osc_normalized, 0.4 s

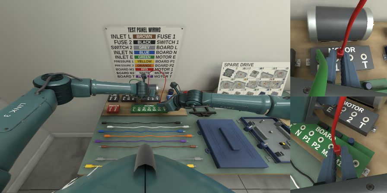R 505 -97 80, 48 52 -70, 72 -69 -2, 10. L 602 -19 81, 68 -18 -71, -26 -97 -1, 10. Base. Head 0 43. Camera 112 0 511, 73 0 -68, 0 -100 0

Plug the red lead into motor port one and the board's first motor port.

[0.013, -0.006, -0.014, 0.000, -0.014, 0.000, 1.00, 0.001, 0.006, -0.026, 0.000, 0.000, 0.000, 1.00, 0.000, 0.000, 0.000, 0.000, 0.000]
